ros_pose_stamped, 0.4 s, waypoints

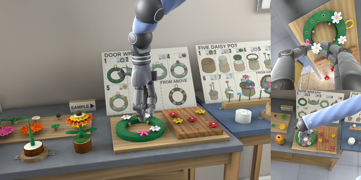R 612 229 102, 0 -1 -100, 70 -71 1, 29, tips 0 -26 176, 15 24 177, -15 26 178. Camera -99 582 442, 87 -40 -30, -43 -90 -5
pose: {position: {x: 0.6121, y: 0.2286, z: 0.1025}, orientation: {x: 0.925, y: 0.380, z: -0.002, w: 0.006}}
gripper: {position: 0.0286}
thumb: {thumb_x: 0.0000, thumb_y: -0.0262, thumb_z: 0.1763}
index: {index_x: 0.0152, index_y: 0.0243, index_z: 0.1774}
middle: {middle_x: -0.0152, middle_y: 0.0255, middle_z: 0.1783}

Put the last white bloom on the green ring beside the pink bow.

pose: {position: {x: 0.6046, y: 0.2794, z: 0.0924}, orientation: {x: 0.925, y: 0.381, z: 0.001, w: 0.003}}
gripper: {position: 0.0136}
thumb: {thumb_x: 0.0000, thumb_y: -0.0138, thumb_z: 0.1723}
index: {index_x: 0.0152, index_y: 0.0164, index_z: 0.1749}
middle: {middle_x: -0.0152, middle_y: 0.0137, middle_z: 0.1751}
